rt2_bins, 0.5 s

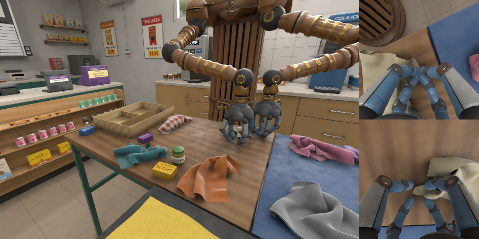R 531 230 23, 0 0 -100, -67 75 0, 42, tips 0 -32 177, 32 0 176, 0 30 176, -31 0 176. L 399 327 16, 0 0 -100, -37 93 0, 2, tips 0 12 175, 10 1 175, 0 -10 175, -10 1 175. Base. Camera 1256 401 391, -77 -53 -36, -56 83 -2

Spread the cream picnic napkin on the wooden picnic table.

0 128 128 122 127 129 130 188 128 127 129 129 128 129 128 131 129 127 128 129 128 128 128 128 128 128 255 128 128 128 128 128 128 128 128 128 128 128 128 128 128 128
